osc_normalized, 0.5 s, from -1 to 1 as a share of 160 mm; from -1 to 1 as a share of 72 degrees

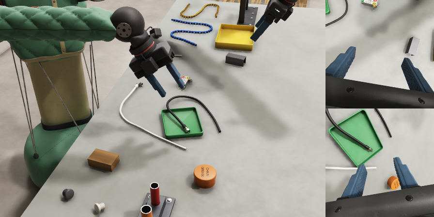R 903 303 146, 26 46 -85, 37 76 53, 50. L 768 635 205, -31 -39 -87, -79 62 0, 85. Camera 1733 27 700, -78 23 -58, 31 95 -3

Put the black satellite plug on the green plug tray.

done
